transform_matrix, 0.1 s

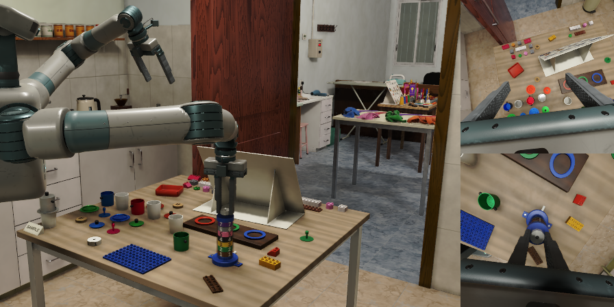R 660 -102 179, 0 0 -100, 76 -65 0, 31. L 590 395 561, 45 21 -87, 42 -91 0, 128. Base. Camera 81 -1469 710, 39 89 -23, 92 -40 1
right matrix: 0.650 0.760 0.000 0.660 0.760 -0.650 0.002 -0.102 0.002 -0.001 -1.000 0.179; gripper: 0.031
left matrix: 0.785 0.423 0.453 0.590 0.367 -0.906 0.209 0.395 0.499 0.003 -0.867 0.561; gripper: 0.128
base: 0.000 0.000 0.000

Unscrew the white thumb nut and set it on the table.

right matrix: 0.648 0.761 -0.001 0.660 0.761 -0.648 0.001 -0.102 0.000 -0.001 -1.000 0.182; gripper: 0.000
left matrix: 0.785 0.423 0.453 0.590 0.368 -0.906 0.208 0.395 0.499 0.003 -0.867 0.561
